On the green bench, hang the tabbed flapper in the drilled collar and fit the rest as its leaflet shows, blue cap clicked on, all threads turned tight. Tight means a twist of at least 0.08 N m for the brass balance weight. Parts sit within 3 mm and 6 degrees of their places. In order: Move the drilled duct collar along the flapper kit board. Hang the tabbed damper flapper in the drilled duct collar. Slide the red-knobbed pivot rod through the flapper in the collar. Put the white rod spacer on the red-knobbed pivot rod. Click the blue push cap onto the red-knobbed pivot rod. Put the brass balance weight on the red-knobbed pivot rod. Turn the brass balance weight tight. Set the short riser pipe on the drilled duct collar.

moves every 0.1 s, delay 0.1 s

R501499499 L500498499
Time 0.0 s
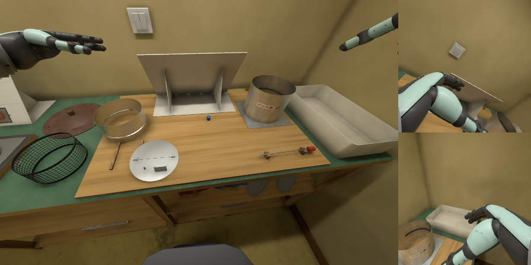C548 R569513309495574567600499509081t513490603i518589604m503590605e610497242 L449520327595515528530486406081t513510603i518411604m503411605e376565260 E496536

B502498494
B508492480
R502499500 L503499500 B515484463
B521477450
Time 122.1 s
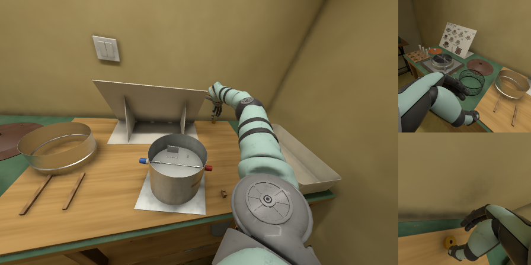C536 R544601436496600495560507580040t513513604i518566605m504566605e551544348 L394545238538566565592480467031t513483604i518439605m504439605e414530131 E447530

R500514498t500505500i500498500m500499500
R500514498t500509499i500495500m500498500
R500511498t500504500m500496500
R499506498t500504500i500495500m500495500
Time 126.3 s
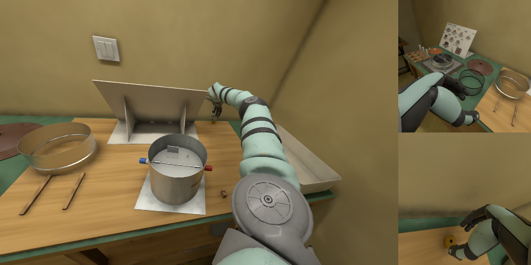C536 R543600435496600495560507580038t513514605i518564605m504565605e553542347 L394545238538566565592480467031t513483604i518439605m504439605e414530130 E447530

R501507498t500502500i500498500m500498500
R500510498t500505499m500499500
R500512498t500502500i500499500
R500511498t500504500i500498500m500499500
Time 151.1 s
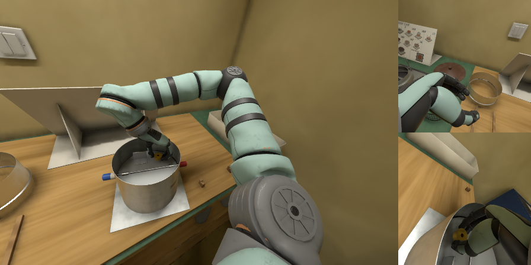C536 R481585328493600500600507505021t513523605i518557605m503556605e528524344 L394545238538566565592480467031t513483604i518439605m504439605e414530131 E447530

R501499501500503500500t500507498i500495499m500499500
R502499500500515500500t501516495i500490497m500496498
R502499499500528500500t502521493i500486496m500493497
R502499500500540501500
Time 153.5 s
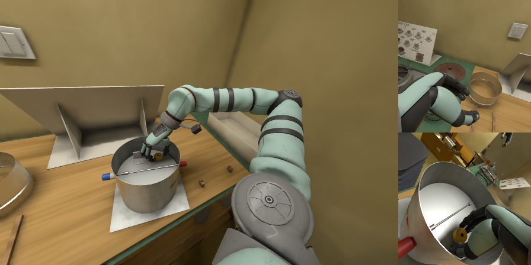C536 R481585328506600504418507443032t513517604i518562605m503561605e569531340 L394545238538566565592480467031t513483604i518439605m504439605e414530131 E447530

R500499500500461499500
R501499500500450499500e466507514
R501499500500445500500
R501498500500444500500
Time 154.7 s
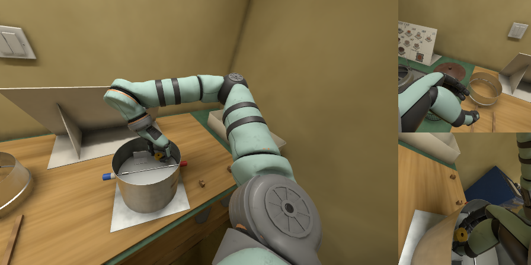C536 R481585328493600500597507477024t513521604i518558605m504557606e530528346 L394545238538566565592480467031t513483604i518439605m504439605e414530131 E447530

R501499501501477500500t500504500i500497500m500494500
R501499500501491500500t499500500i500499500m500499500
Rt500507498i500495498m500498498
R501499500500503500500t501516495i499489496m500496497
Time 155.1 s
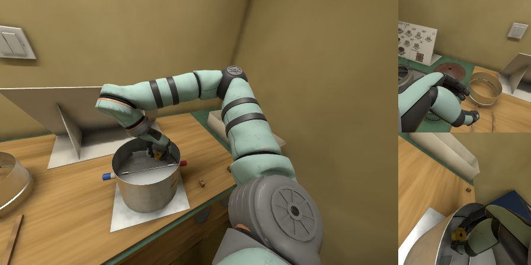C536 R481585328493600500600507506020t513522605i518556606m504553606e528524344 L394545238538566565592480467031t513483604i518439605m504439605e414530131 E447530

R501499500500515500500t502522492i499485495m500493497
R501499500500528500500i499486496
R502499500500540500500
R502499499500550500500t503520493i499485495
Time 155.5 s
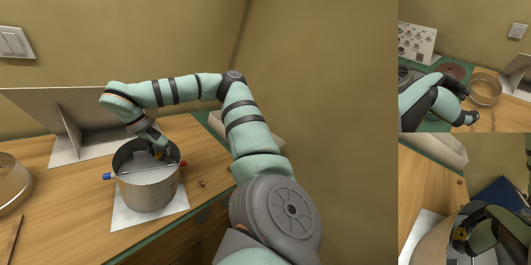C536 R481585328494600502597507476017t512524604i518555605m503552605e529526345 L394545238538566565592480467031t513483604i518439605m504439605e414530131 E447530

R502499500500555501500
R502499500500555501500e528515504
R502499499500556500500
R501499499500556500500
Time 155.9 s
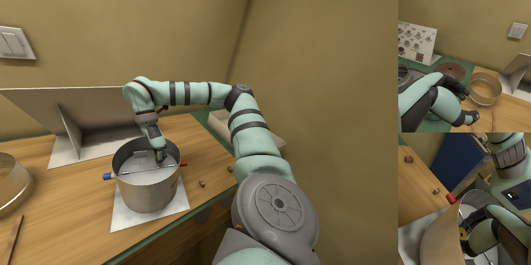C536 R481586328498600507539507408017t512524604i517555605m503552605e542536348 L394545238538566565592480467031t513483604i518439605m504439605e414530131 E447530

R501499499500556501500
R501499499500556501500
R501498499500556501500
R501498499500555501500t503517495i500489497m500495499
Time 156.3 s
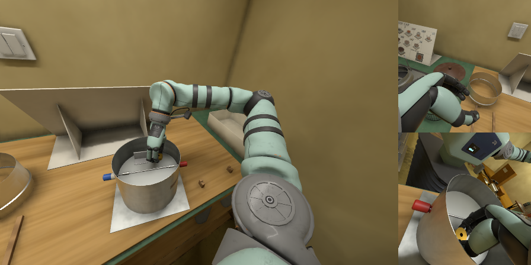C536 R481586328504600507458508410017t512524604i517555605m503551605e559535345 L394545238538566565592480467031t513483604i518439605m504439605e414530131 E447530

R501498499500547501500t501506499i500496499m500498500
R500499499499537501500t500499500i500501500m500501500
R500499498499521501500
R501498498500507501500t501499500i500502500m500502500
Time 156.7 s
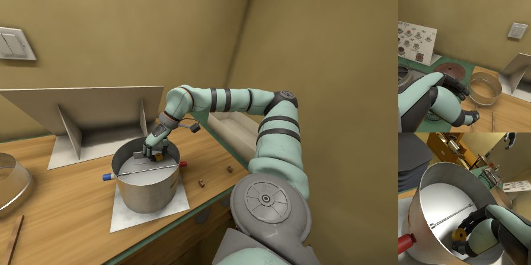C536 R480586328507600503418507444020t511522604i518555605m503552605e567533341 L394545238538566565592480467031t513483604i518439605m504439605e414530131 E447530

Rt501499500i500503500m500503500
Rt501496500i500505500m500507500
Rt501494500i500505500m500508500
Rt501495500
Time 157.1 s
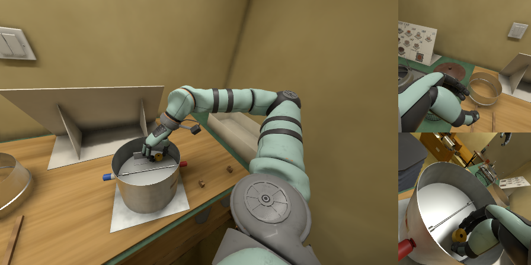C536 R481586328506600503416507446029t512518604i518560605m503559605e568532340 L394545238538566565592480467031t513483604i518439605m504439605e414530131 E447530

Rt501498500
R500499500500495500500
R500499500500482500500t500501500
R501499500501469500500e481505509
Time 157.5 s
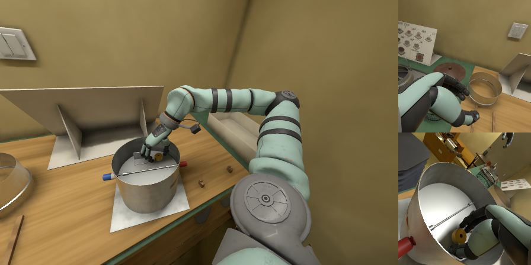C536 R480586328506600504420507440033t513516604i518562605m503562605e568532340 L393545238538566565592480467031t513483604i518439605m504439605e414530131 E447530

R501500500501456500500
R501499500500448500500
R501498499500445500500
R501499499500444500500
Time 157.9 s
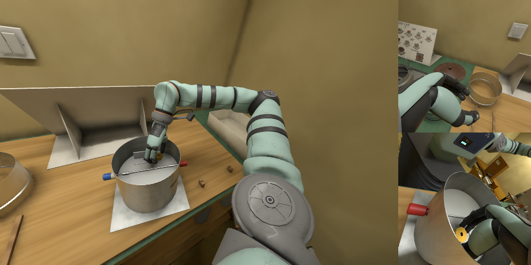C536 R481585328501600507476507403032t513517604i518562605m503562605e557535345 L394545238538566565592480467031t513483604i518439605m504439605e414530131 E447530

R501499500501444499500e457500507
R501498500501444499500
R501498499501444499500
R501499499501445499500t500505500i500496500m500495500
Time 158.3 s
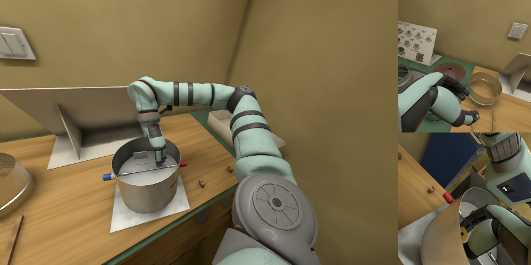C536 R481586329495600505557507418032t513517604i518562605m503562605e541536348 L394545238538566565592480467031t513483604i518439605m504439605e414530131 E447530

R500499500501445500500i500495500
R500498500501448500500t500505500i500495500m500495500
R501498500501456499500t500504500i500501500m500495500
R501498500501468500500t500504500i500502500m500495500
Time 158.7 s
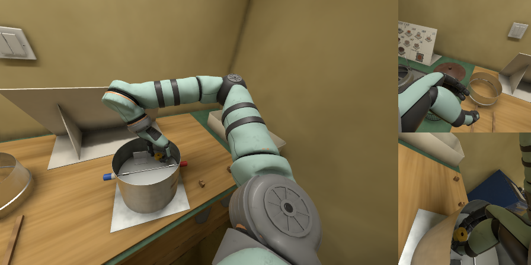C536 R480586329493600500598507483023t513522604i518558605m503557605e530529346 L394545238538566565592480467031t513483604i518439605m504439605e414530131 E447530

R501499500501483500500t500504500i500502500m500494500
R501499500501494500500t500501500i500498500m501499500
R501499500500500500500t500508497i500493498m501497498
R501499500500507500500t501515495i499489497m501495497
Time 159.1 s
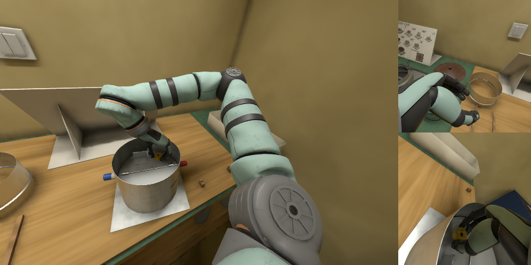C536 R480586329493600500600507506021t513523605i518559605m503554606e527525345 L394545238538566565592480467031t513483604i518439605m504439605e414530131 E447530

R502499500500520500500t501519494i499488497m500493497
R502499500500533501500t501513496i499492498m500495498
R502499499500545501500t502513496i500492498m500494498e512516506
R502499499500552500500t502514496i500491498
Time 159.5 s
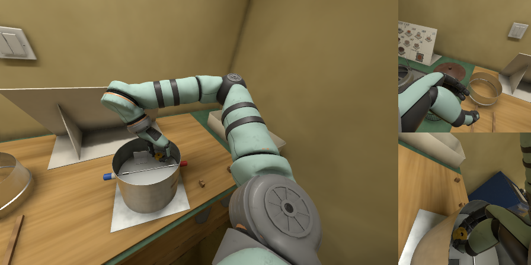C536 R481586329493600503591508460017t512525604i518557605m503554605e531530346 L394545238538566565592480467031t513483604i518439605m504439605e414530131 E447530

R501499499500555500500t503517494i500490497
R501499500500556500500t503519493i499488496m501493497
R502499500499556501500t503520493
R502499499499556501500
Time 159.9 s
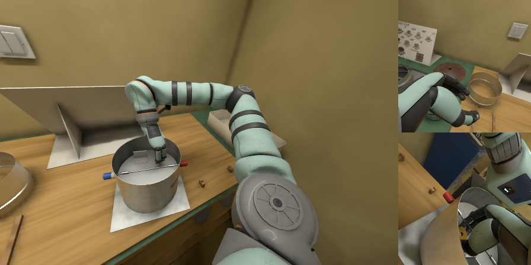C536 R481585328498600507541507409017t512525604i518556605m503553605e540535348 L394544238538566565592480467031t513483604i518439605m504439605e414530130 E447530

R501499499500556501500
R501498499500555501500e539492490
R501498499499555501500
R500499498499553501500t502512496i500493498m500496498
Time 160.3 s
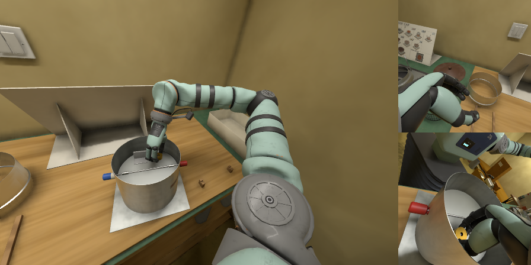C536 R481585328503600507460508409017t512525604i518556605m504553605e556536345 L394544238538566565592480467031t513483604i518439605m504439605e414530130 E447530

R500498498500544501500t500502500i500499500m500499500
R501498499500530501500t500499500i500501500m500501500
R501499499500515501500t500499500i500502500m500502500
Rt501499500i500502500m500502500
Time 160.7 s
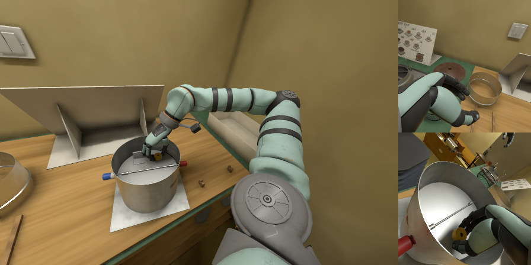C536 R481585328506600504417507445020t511523605i518557605m504554605e568532340 L394544238538566565592480467031t513483604i518439605m504439605e414530131 E447530

Rt501498500i500503500m500502500
R501498499500499500500t501494500i500505500m500507500
Rt501493500
Rt501496500i500502500
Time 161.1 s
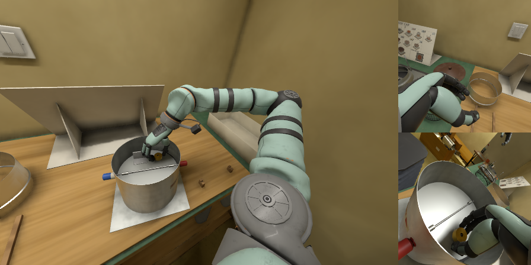C536 R481585328506600504416507446028t512519605i518561605m503559605e569531340 L394544238538566565592480467031t513483604i518439605m504439605e414530131 E447530

hold
R501499499500492500500
R501499499500478500500
R501500499500464500500
